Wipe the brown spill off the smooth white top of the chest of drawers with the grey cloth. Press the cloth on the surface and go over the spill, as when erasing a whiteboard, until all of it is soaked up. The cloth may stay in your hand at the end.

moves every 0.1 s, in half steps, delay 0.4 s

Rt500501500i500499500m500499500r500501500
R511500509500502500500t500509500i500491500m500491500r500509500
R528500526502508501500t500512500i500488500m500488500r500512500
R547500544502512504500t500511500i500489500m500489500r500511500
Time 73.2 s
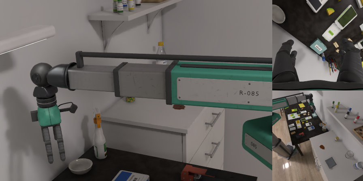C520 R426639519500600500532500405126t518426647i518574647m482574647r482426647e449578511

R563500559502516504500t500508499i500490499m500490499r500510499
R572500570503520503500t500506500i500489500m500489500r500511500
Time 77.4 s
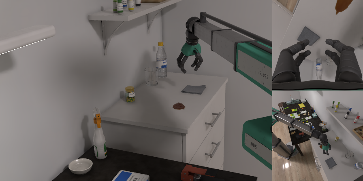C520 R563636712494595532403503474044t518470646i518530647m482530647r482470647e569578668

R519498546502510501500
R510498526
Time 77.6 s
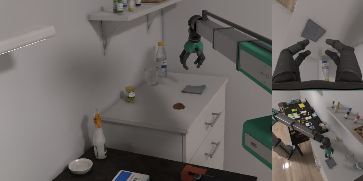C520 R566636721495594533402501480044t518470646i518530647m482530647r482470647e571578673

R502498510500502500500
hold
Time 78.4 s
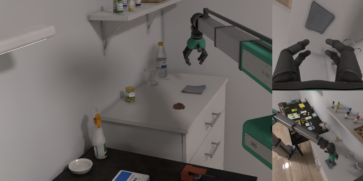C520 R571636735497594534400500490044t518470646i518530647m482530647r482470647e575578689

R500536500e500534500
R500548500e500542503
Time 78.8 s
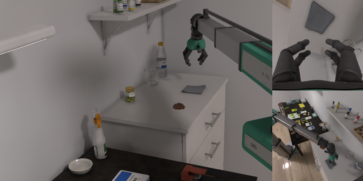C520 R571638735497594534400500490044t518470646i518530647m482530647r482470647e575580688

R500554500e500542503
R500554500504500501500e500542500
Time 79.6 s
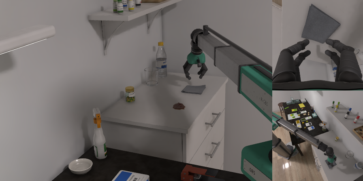C520 R571657735497594533400500490044t518470646i518530647m482530647r482470647e576598689

hold
hold
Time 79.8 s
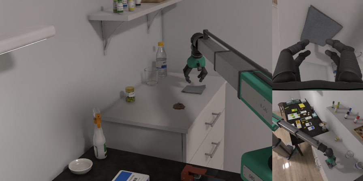C520 R571662735497594534400500490044t518470646i518530647m482530647r482470647e576603689

hold
hold
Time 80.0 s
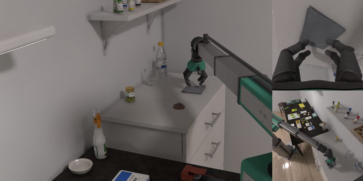C520 R571666735496594535400500490044t518470646i518530647m482530647r482470647e576609688

hold
R500502500
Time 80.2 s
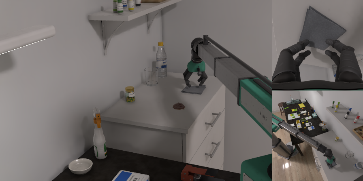C520 R571666735496594535400500490044t518470646i518530647m482530647r482470647e576609688

R500504500
R500506500
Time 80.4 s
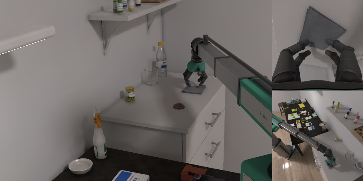C520 R571666735496594535400500490044t518470646i518530647m482530647r482470647e576609688

R500506500
R500506500
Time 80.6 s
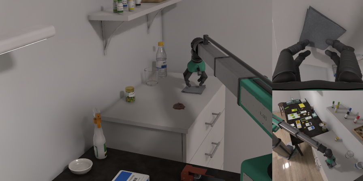C520 R571666735496594535400500490044t518470646i518530647m482530647r482470647e576609688

R500508500
R500508500
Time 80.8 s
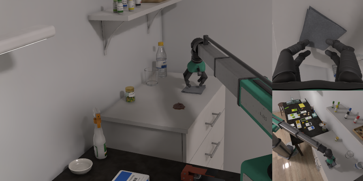C520 R571667735496594535400500490044t518470646i518530647m482530647r482470647e576609688

R500508500
R500508500
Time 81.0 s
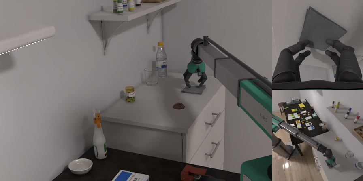C520 R571668735496594535400500490044t518470646i518530647m482530647r482470647e576610688

R500510500
R500510500
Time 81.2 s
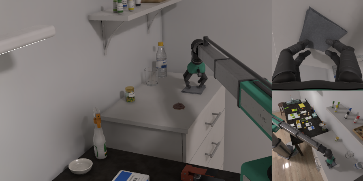C520 R571668735496594535400500490044t518470646i518530647m482530647r482470647e576610688

R500510500
R500510500
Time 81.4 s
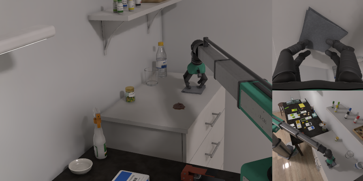C520 R571669735496594535400500490044t518470646i518530647m482530647r482470647e576611688

R499502502e500498500
Rt501500501
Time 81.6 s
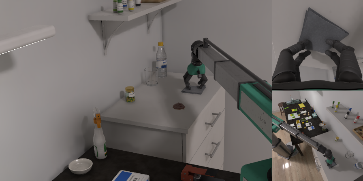C520 R571670735496594535400500490044t518470646i518530647m482530647r482470647e576612688

R500500503
hold
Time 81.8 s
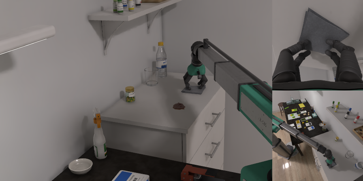C520 R571671734496594535400500490044t518470646i518530646m482530647r482470647e576613688

Ri500500501
Rt500503501i500498501m500497500r500503500
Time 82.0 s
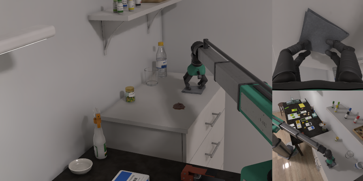C520 R571671734497594535400500490044t518470646i518530646m482530647r482470647e576613688

Rt500504500i500496500m500495500r500505500
Rt500505500i500495500
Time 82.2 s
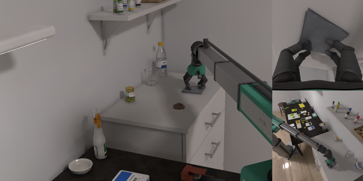C520 R571671735497594535400500490043t518470646i518530646m482530647r482470647e576613688

R499502502t500505500m500495500r500505500
Rt500505500i500496500m500495500r500505500
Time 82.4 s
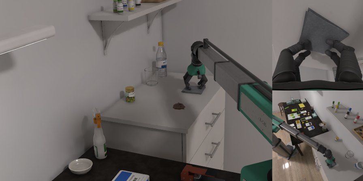C520 R571671734497594535400500490043t518471646i518530646m482530647r482470647e576613688

Rt501505500i500496500m500495500r500505500
Rt501505500i500496500m500495500r500505500
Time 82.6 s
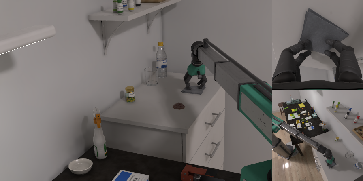C520 R571671734497594535400500490041t518472647i518529646m482527647r482473647e576613688

Rt501505500i500496500m500495500r500505500
Rt500504500i500496500m500495500r500505500
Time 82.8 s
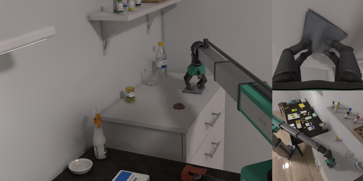C520 R571671734497594535400500490036t518475647i518527646m482524647r482476647e576613688

Rt500504500m500495500r500505500
Rt500504500i500496500m500495500r500505500
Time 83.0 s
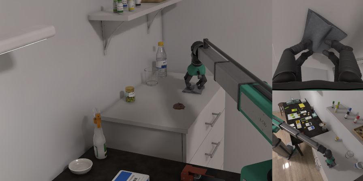C520 R571671734497594535400500490032t518477646i518525646m482521646r482479647e576613688

Rt500504501m500495500r500505500
Rt501504501i500497501m500495500r500505500
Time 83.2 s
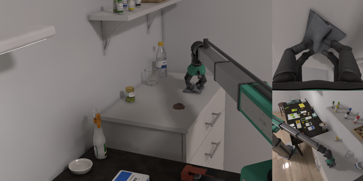C520 R571671734497594535400500490027t518480646i518523646m482518647r482482647e576613688

Rt501504501i500497501m500495500r500505500
Rt501505500i500496500m500495500r500505500
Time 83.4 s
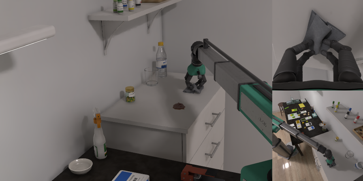C520 R571671734497594535400500490023t518483646i518522646m482515647r482485647e576613688

Rt501505500i500495500m500495500r500505500
Rt500505500i500495500m500495500r500505500
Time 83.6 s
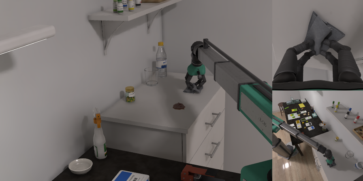C520 R571671734497594535400500490020t518485647i518520646m482512647r482488647e576613688

Rt500499500i500495500m500494499r500506499
Ri500495500m500493499r500507499
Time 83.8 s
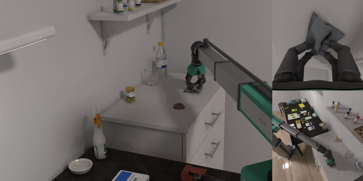C520 R571671734497594535400500490017t518487647i518520647m482510647r482490647e576613688

Ri500495500m500492499r500508499
Ri500495500m500497498r500503498
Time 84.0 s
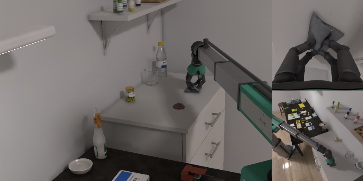C520 R571671734497594535400500490011t518490646i518517646m482508647r482492647e576613688

Rt501503499i500495498m500489495r500510495
Rt501515493i500478489m500472484r500528484
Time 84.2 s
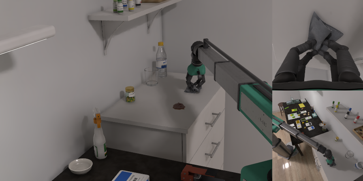C520 R571671734497594535400500490011t518490646i518516647m482508648r482492648e576613688

Rt501525486i500464478m500459471r500541471
R498500499t500527483i500462474m500454463r500546463
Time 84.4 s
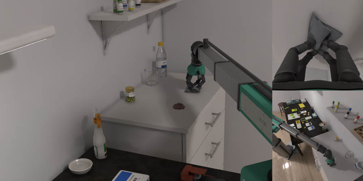C520 R571671734496594535400500490010t518489646i518515646m482508649r482493649e576613688

R490500484
R478500464500498500500
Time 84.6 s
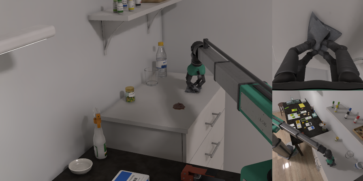C520 R571671734496594535400500490007t518490646i518512646m482508648r482492648e576613688

R466500438500494500500
R458500422500494500500
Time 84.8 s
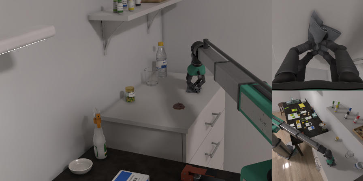C520 R571671734497594535400500490001t518493644i518510644m482507648r482493648e576613688

R453500415500494500500
R452500414500494500500
